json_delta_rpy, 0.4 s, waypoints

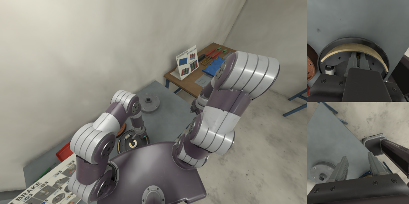R 261 -361 311, 0 0 -100, -100 8 0, 54. L 290 8 89, 0 0 -100, -87 -50 0, 11. Base. Camera 12 -20 909, 57 -15 -81, -25 -97 0

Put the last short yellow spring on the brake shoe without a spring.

{"right": {"position": {"x": 0.7, "y": -0.1, "z": 0.0}}, "left": {"position": {"x": -0.1, "y": 0.2, "z": -2.4}, "rotation": {"roll": 0.1, "pitch": 0.0, "yaw": -0.5}, "grip": 0.28}, "base": {"forward": -0.1, "left": 0.1, "turn_left": 0.0}}
